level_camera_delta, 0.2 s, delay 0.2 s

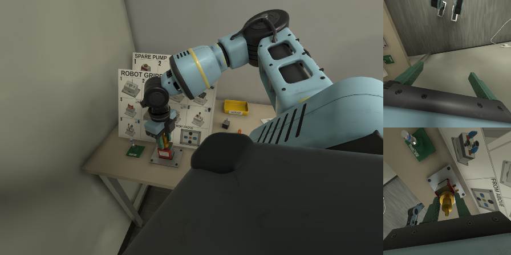R -101 438 401, 0 100 0, 49 0 87, 35. L -317 235 27, 0 100 0, -56 0 -83, 110. Base. Head -56 42. Camera 530, 0 67 74, 100 0 0

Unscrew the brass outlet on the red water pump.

R500500501500584500510 L500500500
